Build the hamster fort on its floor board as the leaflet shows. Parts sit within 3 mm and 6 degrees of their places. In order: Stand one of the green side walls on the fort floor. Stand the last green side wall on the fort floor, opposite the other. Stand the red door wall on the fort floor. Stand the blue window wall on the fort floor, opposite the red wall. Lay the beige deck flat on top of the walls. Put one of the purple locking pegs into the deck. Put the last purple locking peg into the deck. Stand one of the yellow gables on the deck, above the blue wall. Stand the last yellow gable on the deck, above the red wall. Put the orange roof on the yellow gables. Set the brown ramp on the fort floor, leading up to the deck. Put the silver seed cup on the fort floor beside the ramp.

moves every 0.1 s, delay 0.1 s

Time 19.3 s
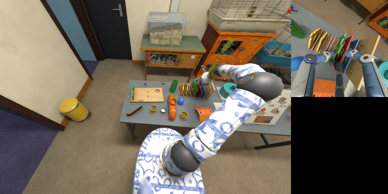C555 R617655399503588548600501492032t500476647i521512647m479512647e589561302

hold
hold
hold
hold
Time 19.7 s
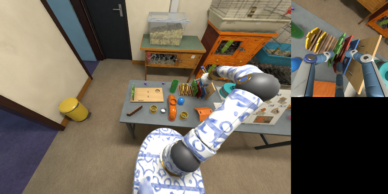C555 R617655400504587548600500491032t500476647i521512647m479512647e589561302

R500510506500499501500t500505500i495497500m505497500
R500521512
R500528513500500501500t500505500i495497500m505497500
R500527510t500505500i495497500m505497500
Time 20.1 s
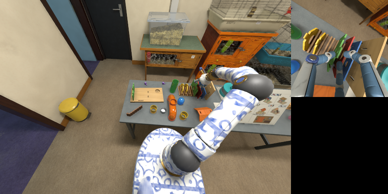C555 R617662403502588548600502492023t500480647i517509647m483510647e591566306

R500524508t500505500i495497500m505497500
R501518506t500505500i495497500m505497500
R500510503t500505500i494497499m505497499
Rt500505500i494497499m505497499
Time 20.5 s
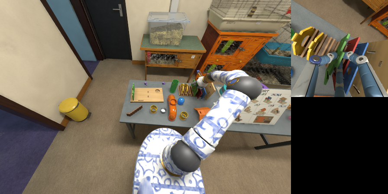C555 R617670406502588548600502492010t500486647i511506647m489507647e592572310

R500500500t500500499i495497500m505497500
Rt500499500i500499500
Rm505496499
Rt500507497i492495495m507495495
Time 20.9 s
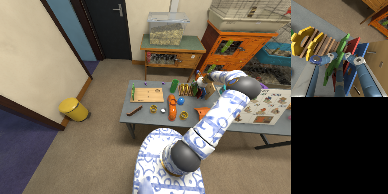C555 R617670406502588548600502492006t500485647i508505647m493505647e592572310

Rt500519490i477486484m521487484
Rt500529481i466480470m531481470
R500497500t500531478i465480465m534480465
R500485500e501494494
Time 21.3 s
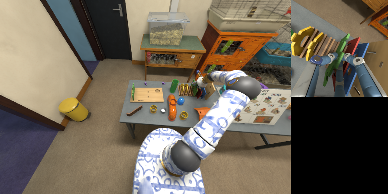C555 R617670406502588548600502492000t500488646i505503645m495504645e592572310

R498471499t500530479e498486490
R490461498e490478489
R480457498e483473489
R470454497500499501500e478469488
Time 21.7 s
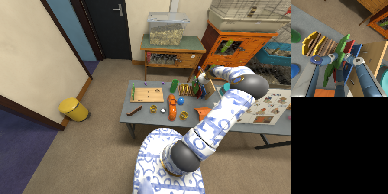C555 R613655405503587548600502492000t500488646i505504645m495504645e588563306

R463452496
R460452495500499501500
R459453496500498500500
R456457495
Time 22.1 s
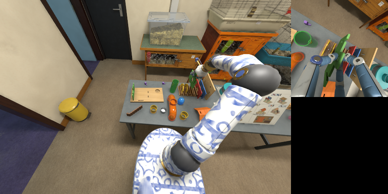C555 R597635404501587549600502494000t500488646i505504645m495504645e576550300

R451461495500499501500
R447468494500499501500
R444476494
R440485494499498501500e474487489
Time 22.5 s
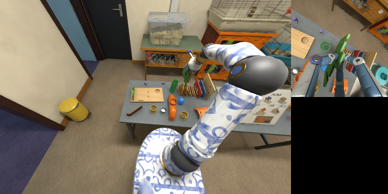C555 R575621401501587549600502495000t500488646i505504645m495504645e563540294

R438493493e477490492
R439502493
R440509494500499501500
R442518494
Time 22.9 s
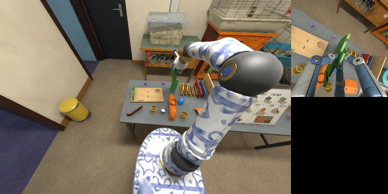C555 R549621398499587549600503497000t500488646i505504645m495504645e553537291

R445526494500498500500
R449534495
R453540495500499501500
R457545495500499501500
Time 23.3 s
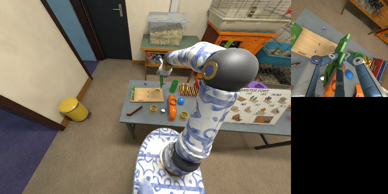C555 R527635395498587549600503498000t500488646i505504645m495504645e544538297

R459547496
R460547496501499501500
R463546496501498501500
R475540497
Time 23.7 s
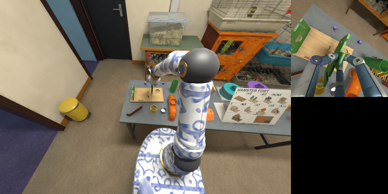C555 R510655393497587549600504500000t500488646i505504645m495504645e531544306

R487533498
R495519499500500500500t500529480
hold
hold
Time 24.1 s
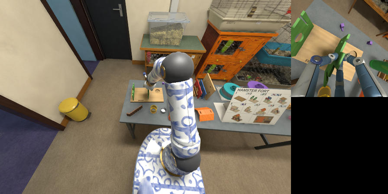C555 R507665393496587549600504501000t500488646i505504645m495504645e523549310

hold
R499504501500500498500
R498509501500500496500
R497511501
R499509501
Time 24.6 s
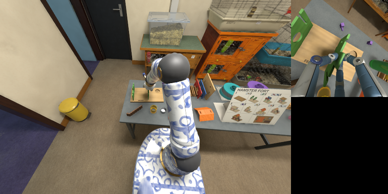C555 R506667393499587549600500501000t500488646i505504645m495504645e519551311

R501509500
R500511500m533480466
R500510500499500499500
hold
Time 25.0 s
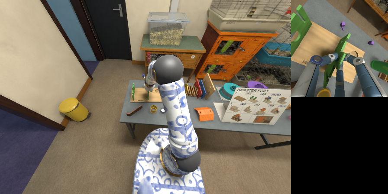C554 R506670394499587549600500501000t500488645i505504645m496504645e516552312

R501506500
hold
R500504500
R500496500
R501487500
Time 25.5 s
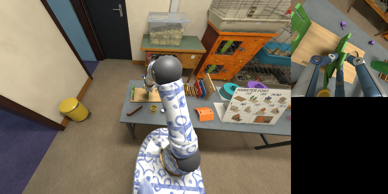C555 R506670393500587549600500501000t500488645i505504645m495504645e517552312

R501487500e512493496
R500493500e507496499
Re502499500
hold
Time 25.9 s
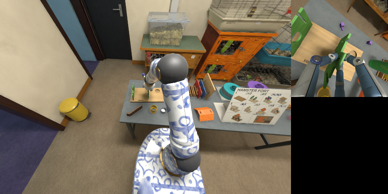C555 R506666393500587549600500501000t500488645i505504645m495504645e520550311

hold
R500503499
R500508499
R500510500
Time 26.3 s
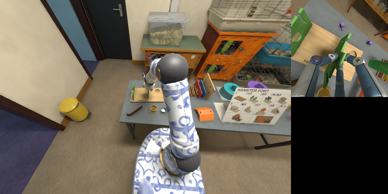C555 R506667393500587549600500501000t500488645i505504645m495504645e519551311

R499510500
R500510500501501500500
R500510500
R500506500
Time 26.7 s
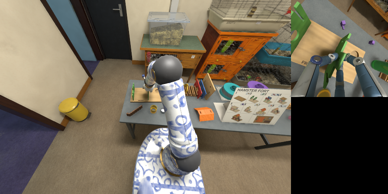C555 R506672393500587549600500500000t500488645i505504645m495504645e515553313

hold
hold
Rt500497497i496496494m503497495
Rt500490497i509504500m491504500
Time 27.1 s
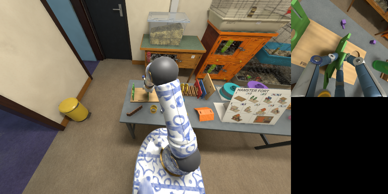C555 R506672393501587549600500500000t500488645i505504645m495504645e514554313

Rt500490497
Rt500489496i511507502m489507502
Rt500492501i512507502m487507502
R500500500t500497504i510506502
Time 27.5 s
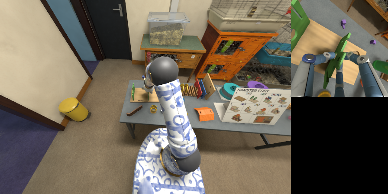C555 R506673393501587549600500500022t500476641i514508645m485508645e514554313

Rt500501505i507504501
hold
Rm499501500
hold
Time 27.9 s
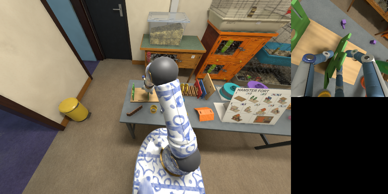C555 R506673393501587549600500500036t500475646i523513647m477513646e514554313

hold
hold
R500484495i498499500m502499500
R500467490t500503499i495497498m504498499
R503454490499500500500t500501500i498499500m501499500
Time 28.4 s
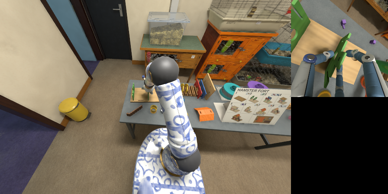C555 R506668392500587550600500500034t500475646i522513647m478513646e517549308

R508451494499501499500t500503499i496498499m503498499
R528464500498501499500t500499501i501501501m499500501
R547482503498501499500
R560494505m499501501
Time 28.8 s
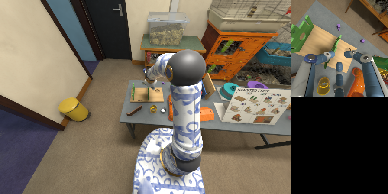C554 R514651391502588548600499499030t500477646i520512646m479511646e532541302

R561498505499501499500
R562500504498501499500e538501502
R562501505498502499500e539503502
R563501505
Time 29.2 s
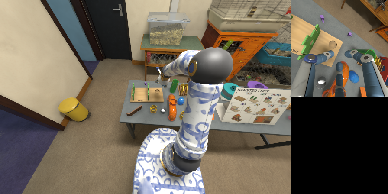C555 R540651393503589546600498498032t500476647i521512647m479512647e547542302

R562500505499501499500
R562501504499501499500
R563502505499501499500
R562503505499502499500
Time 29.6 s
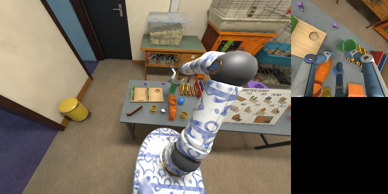C555 R566651395505589545600496496032t500476647i521512647m479512647e563545303

R561503504e536515500
R561504504499501499500e537517500
R562506504499501498500e535520501
R561507505
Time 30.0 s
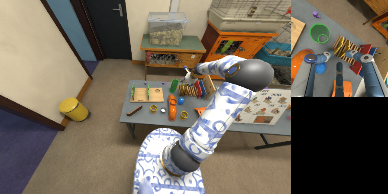C555 R592653397507590543600496494032t500476647i521512647m479512647e578553303

R560508505500502499500
R559510505499502499500
R555513506
R539520507
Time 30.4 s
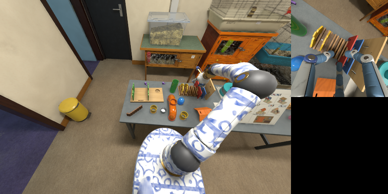C555 R618657399508591541600494493032t500476647i521512647m479512647e591564305

R521524507
R506516505
R501506502
R500500500500501499500
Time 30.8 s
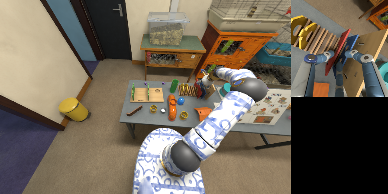C555 R626665402508591542600494493032t500476647i521512647m479512647e594571307

hold
hold
R501513504500500501500t500503500i498498500m503498500
R502526508500500502500t500506500i496497500m505497500
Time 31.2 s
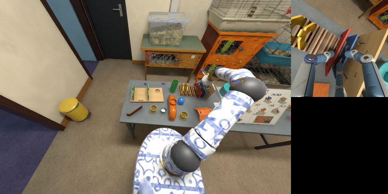C555 R626665402509591541599493492032t500476647i521512647m479512647e594572309

R502530509i496497500
R501523506t500506500i495497500m505497500
R501513503t500506500i495497500m505497500
Rt500506500i495497500m505497500
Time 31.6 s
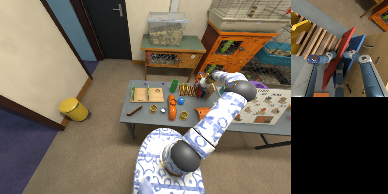C555 R627676405508591541600495492019t500483647i516509647m484509647e596580312

R500500500t500506500i495497500m505497500
Rt500506500i495497500m505497500
Rt500501499i495497499m503498499
Rt500500499i494496499m500499499
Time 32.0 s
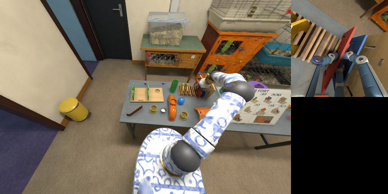C555 R627676405508591541600495492009t500488648i511507648m489507648e596580313

Ri494496499
Ri495496499
Rt500508496i492494494m508495495
Rt500520488i478486482m523487484
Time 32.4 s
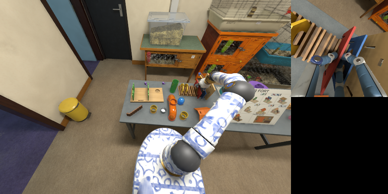C555 R627676405508591541600495492007t500486647i506505647m489506646e596580313

Rt500530480i469480468m533481471
Rt500532477i468479466m533481468
Rt500531478i470480467m530481470
Rt500530479
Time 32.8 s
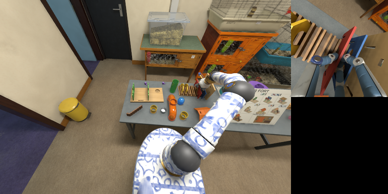C555 R627676405508591541600495492000t500489646i502504644m496504643e596580313

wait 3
R500485500e501493495
R498469500500499500500
R489461497499496500500
R477460496497491499500
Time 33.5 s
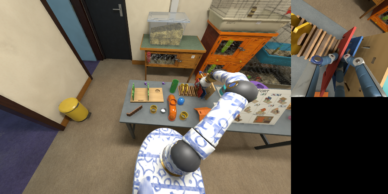C555 R626669405507591541600495493000t500489646i503504644m496504643e595575310

R466458495495487499500
R459456494494484499500
R455455493494482499500
R454456493494481500500i470480468m530482471
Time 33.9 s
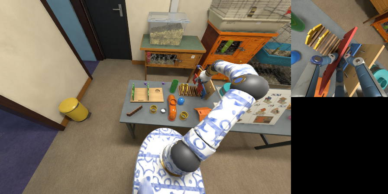C555 R611651403502593536599493513000t500489646i502504644m496504643e588562305

R451459492494480500500e487482491
R450462492495480501500
R447467491495480501500
R443472491495480501500
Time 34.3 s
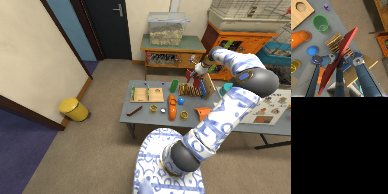C555 R591634399493595529591494541000t500488646i503504644m495503643e582554302

R440479491496480502500i469480467
R439485491497480503500e489493499
R438491490497480503500e491495501
R437496490497480503500e491497504
